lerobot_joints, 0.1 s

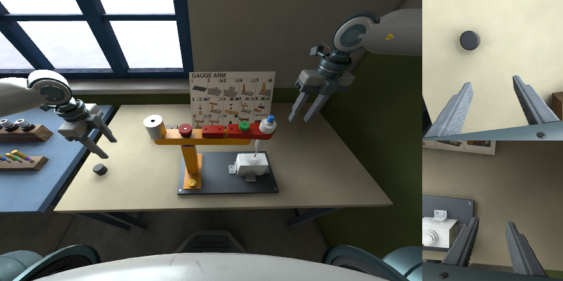R joints 127 55 -120 114 -71 83 54, 531 -328 219, 0 0 -100, -3 -100 0, 46. L joints 109 73 -110 123 93 -85 -41, 469 410 117, 1 -1 -100, 100 1 1, 68. Torso joints 653. Base. Head 0 50. Camera 132 1 566, 64 0 -77, 0 -100 0
{"right_j1.pos": 126.8, "right_j2.pos": 55.0, "right_j3.pos": -120.2, "right_j4.pos": 113.5, "right_j5.pos": -71.0, "right_j6.pos": 83.0, "right_j7.pos": 53.5, "right_grip.pos": 36, "left_j1.pos": 109.2, "left_j2.pos": 73.5, "left_j3.pos": -109.9, "left_j4.pos": 123.1, "left_j5.pos": 93.4, "left_j6.pos": -85.2, "left_j7.pos": -41.0, "left_grip.pos": 53, "t1.pos": 653.4, "forward.pos": 0.0, "left.pos": 0.0, "turn_left.pos": 0.0, "pan.pos": 0.0, "tilt.pos": 49.9}

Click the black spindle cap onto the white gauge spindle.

{"right_j1.pos": 126.8, "right_j2.pos": 54.9, "right_j3.pos": -120.2, "right_j4.pos": 113.5, "right_j5.pos": -71.0, "right_j6.pos": 83.0, "right_j7.pos": 53.5, "right_grip.pos": 36, "left_j1.pos": 107.7, "left_j2.pos": 82.6, "left_j3.pos": -111.0, "left_j4.pos": 122.7, "left_j5.pos": 89.7, "left_j6.pos": -85.6, "left_j7.pos": -49.8, "left_grip.pos": 53, "t1.pos": 653.4, "forward.pos": -0.1, "left.pos": 0.0, "turn_left.pos": 0.0, "pan.pos": 0.0, "tilt.pos": 49.9}
